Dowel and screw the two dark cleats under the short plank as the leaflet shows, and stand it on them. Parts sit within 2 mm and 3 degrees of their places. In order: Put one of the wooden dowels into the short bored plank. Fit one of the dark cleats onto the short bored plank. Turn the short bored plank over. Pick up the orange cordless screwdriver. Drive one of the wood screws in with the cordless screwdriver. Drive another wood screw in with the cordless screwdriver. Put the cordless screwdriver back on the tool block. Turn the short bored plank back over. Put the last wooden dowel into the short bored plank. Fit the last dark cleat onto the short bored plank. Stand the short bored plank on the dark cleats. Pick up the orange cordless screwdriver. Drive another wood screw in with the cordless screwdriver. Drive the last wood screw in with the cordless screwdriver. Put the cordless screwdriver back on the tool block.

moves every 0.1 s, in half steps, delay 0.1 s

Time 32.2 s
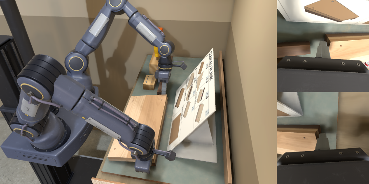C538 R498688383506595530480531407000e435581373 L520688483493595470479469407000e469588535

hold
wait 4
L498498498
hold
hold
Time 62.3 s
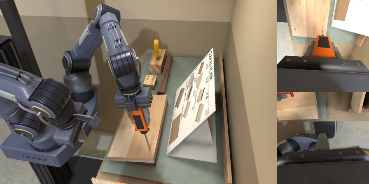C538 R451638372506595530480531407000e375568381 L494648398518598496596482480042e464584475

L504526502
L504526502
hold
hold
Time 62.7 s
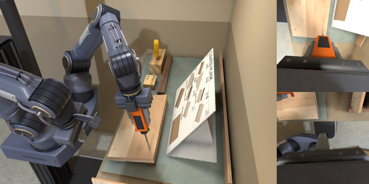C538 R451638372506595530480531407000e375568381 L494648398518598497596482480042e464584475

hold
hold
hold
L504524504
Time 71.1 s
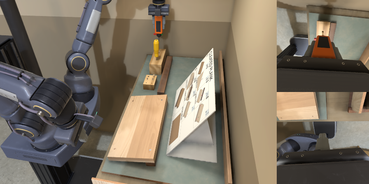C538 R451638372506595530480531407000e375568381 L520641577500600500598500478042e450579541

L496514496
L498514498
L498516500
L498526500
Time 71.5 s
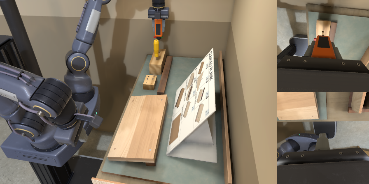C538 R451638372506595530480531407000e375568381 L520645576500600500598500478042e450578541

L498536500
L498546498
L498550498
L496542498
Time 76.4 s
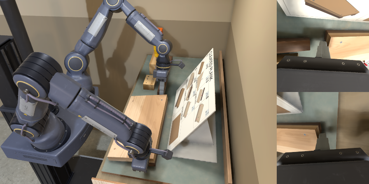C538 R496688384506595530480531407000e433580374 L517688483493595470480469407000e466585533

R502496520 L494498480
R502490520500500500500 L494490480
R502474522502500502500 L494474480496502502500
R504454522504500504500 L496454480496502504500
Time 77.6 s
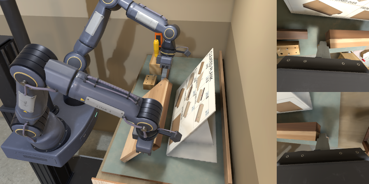C538 R498666385495596529475527407000e430576378 L519666482483596476483473405000e463581529

R506442522503500474500 L498442478486502477500
R506460522499498464500 L498460478485502467500
R504476522498498456500 L496474480484500459500
R504482522497498452500 L496482478484502455500
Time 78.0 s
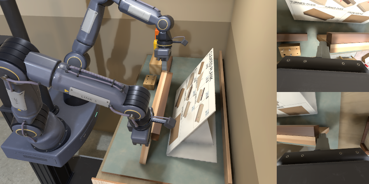C538 R499657385514596525481527406000e420572379 L521657482501596471477472407000e454576531

R502492522497498452500 L494492478483502453500
R500502522495498452500 L490500481484502455500
R484512526499498464500 L474510484485502465500
R463518530502498478500 L454518486488504481500
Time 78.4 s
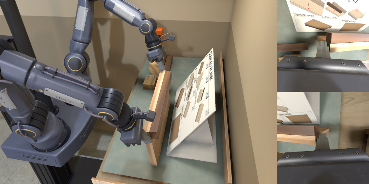C538 R499658385545588518490525404000e405568378 L521658482532588464468475409000e440571534

R431522537505496491500 L423522493
R408528543506496503500 L398530500497504506500
R404544544510496517500 L396546500500504518500
R418556540512496525500 L409554497501504528500
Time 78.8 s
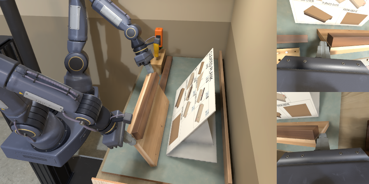C538 R484664388548586518491525404000e394567378 L506664485536586464468475409000e428568534

R431566537513496533500 L421566494501504536500
R439576536513496535500 L431576493502504538500
R457580532513498535500 L447578489499502536500
R471580529513498533500 L460580486499502534500
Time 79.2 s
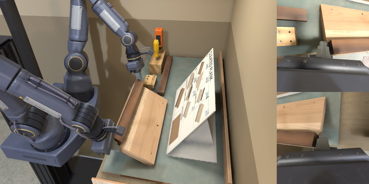C538 R470678391528593522485527405000e396567377 L491678488515594468473473408000e431569534

R486570525513498527500 L474568482499502530500e590534511
R492558523512498521500 L482556482499502526500
R496540522512498515500 L488540481498502518500
R498530518511498511500 L490530483495502515500
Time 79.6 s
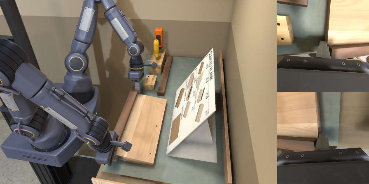C538 R467692392511596526480527406000e414571376 L488692489498596472478472406000e447575536

R497514510 L495516490
R496502500 L498504500
R495496490506500501500 L501500508
R492496485 L502500516
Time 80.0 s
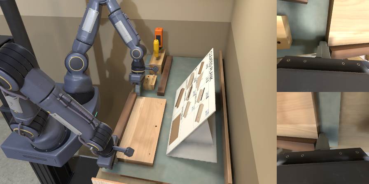C538 R466695392507595529480530407000e419573374 L488695489493595471479470407000e452577536

R495498488
hold
hold
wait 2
L498498502
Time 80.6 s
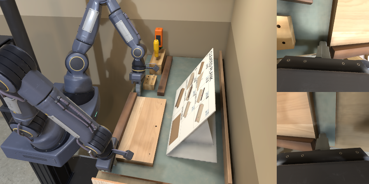C538 R465695390507595530479531407000e418573373 L488695491493595470479469407000e452578538

hold
hold
hold
R498484500 L500484502
R498466498 L500466504500498500500
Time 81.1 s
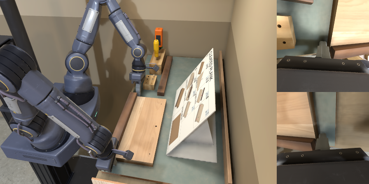C538 R465695390507595530479531407000e418573373 L488695491493595470479469407000e452578538

R502440496 L501442508502496500500
R509426493 L503432512502490502516
R535426493 L512442525504472504500
R564432492 L526460538509450505500
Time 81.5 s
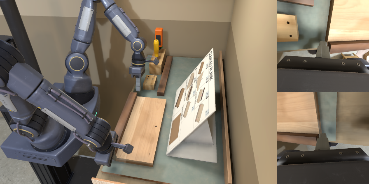C538 R466684389507595530479531407000e410570375 L489685493494595470482470406000e443573537

R586444492 L533480549513434509500
R600448490 L539490554515422511500
R604452490 L538496559515418511500
R602452490 L538496561517418510500
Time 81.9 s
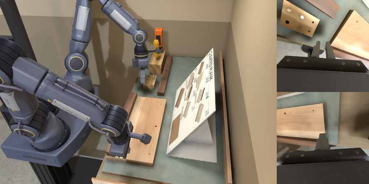C538 R483672387506595530479531407000e415571376 L495679502500597477526478406016e439571535

R592456493 L536494561517418510500
R578464492 L536494561517416508500
R548478495 L534496559517418508500
R522488498 L531496555515422509500
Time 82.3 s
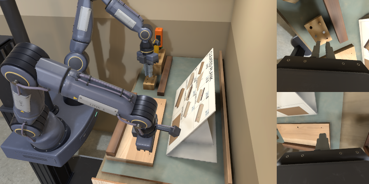C538 R502663385506595530479531407000e427575377 L504678515503599490576491435016e441571534

L524496542513438507500
L517496530509458505500
R498498498 L508496515504478502500
hold
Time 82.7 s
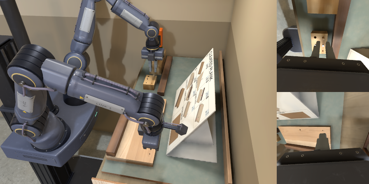C538 R506661385506595530479531407000e429576377 L509678524500600499597500475016e446573532

hold
hold
L498514498
L498528496
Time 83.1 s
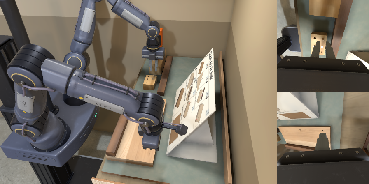C538 R506661385507595530479531407000e429576377 L510678525500600500598500478016e446573532

L498538498
L498536500e523514506
L498528500
L498518500
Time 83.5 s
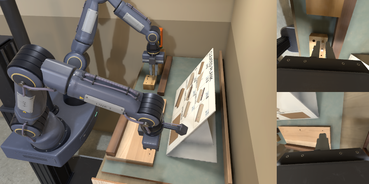C538 R506661385507595530479531407000e429576377 L510685524500600500598500478016e451575532

hold
hold
hold
L498498498502502498484
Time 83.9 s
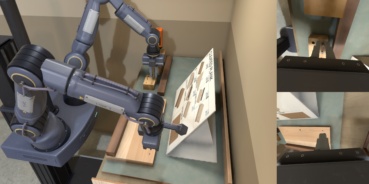C538 R506661385507595530479531407000e429576377 L510687524500600500598500478016e452576533

hold
L498498500500500500500
hold
hold
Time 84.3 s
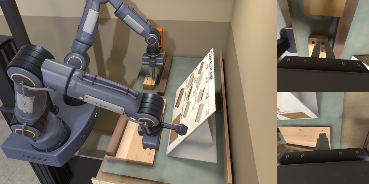C538 R506661385507595530479531407000e429576377 L510687524500600500597500478008e452576533

hold
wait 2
L498490500
R496500500 L498478500
L500462496
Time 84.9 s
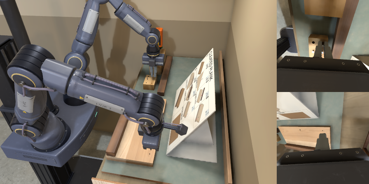C538 R506661385507595530479531407000e429576377 L510686524500600500598500478006e451575533

R494500503 L497452490
R496498502500498498500 L497456470
R496498500 L497470444
L498484416
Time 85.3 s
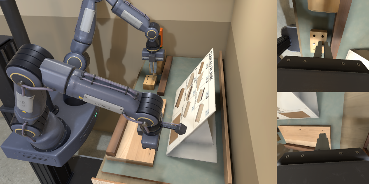C538 R505661385507595530480531407000e429576377 L509678520500600500598500478006e447573532

L496494398
L497498388
L497500386
L497500386
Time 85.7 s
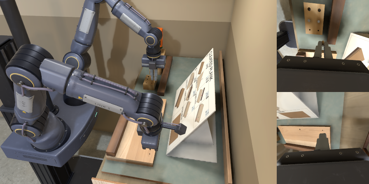C538 R505662385507595530480531407000e429576377 L509676499500600501597500478006e450573527

L495500386
L495498384e538512454
L495498386
L497500388
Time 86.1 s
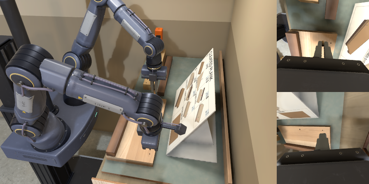C538 R505662385507595530480531407000e429576377 L509676475500600501598500478006e457574517

L497500388
L498502392
L496508398
L495518406
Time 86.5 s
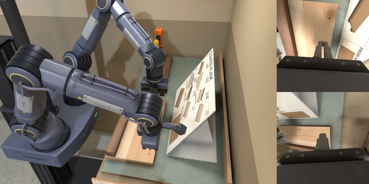C538 R505662385507595530480531407000e429576377 L508677451500600501598500478006e464577504

L496524420
L498522438e524526455
L498516460
L498508482
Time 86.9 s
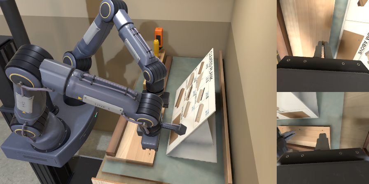C538 R505662385507595530480531407000e429576377 L508682436500600501598500478006e469582492

hold
hold
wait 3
R498498504 L498498504
hold
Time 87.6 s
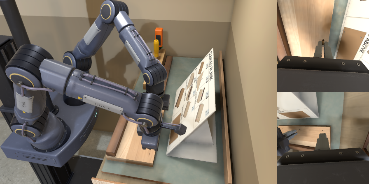C538 R505662385507595530480531407000e429576377 L508682434500600500598500478006e470584490

hold
hold
L500508496
L499516494
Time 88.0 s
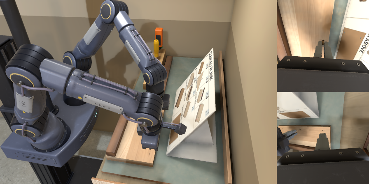C538 R505662385507595530480531407000e429576377 L508682435500600500598500478006e469583490

L499518494
L500512498
L500512502
L498514502
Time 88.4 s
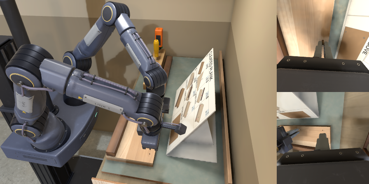C538 R505662385507595530480531407000e429576377 L508686433500600500597500478006e471585488

L498516502
L498516500500500500511
L498516500
hold
